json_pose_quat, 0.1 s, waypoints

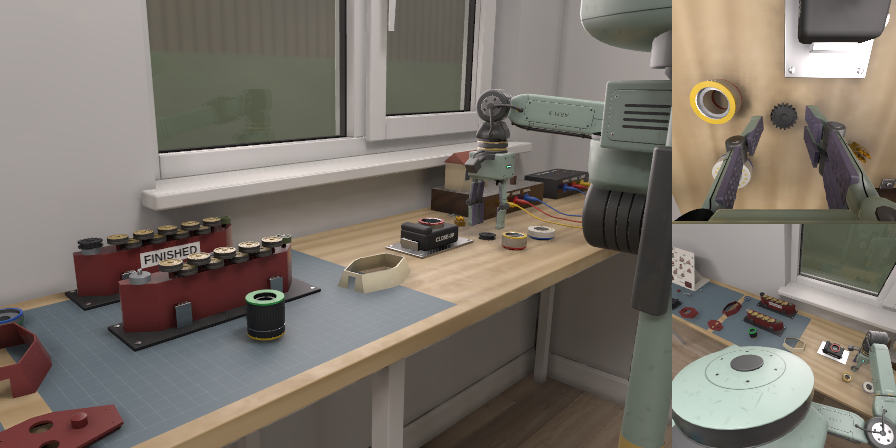R 664 -175 826, 0 0 -100, 98 21 0, 49. Base. Camera -202 725 1113, 84 -49 -24, -51 -86 0
{"arm": {"position": [0.664, -0.175, 0.826], "rotation": [0.001, -0.629, -0.778, 0.000], "gripper": 0.049}, "base": [0.000, 0.000, 0.000]}

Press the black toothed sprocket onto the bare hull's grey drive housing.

{"arm": {"position": [0.663, -0.175, 0.819], "rotation": [0.000, -0.629, -0.777, 0.000]}}
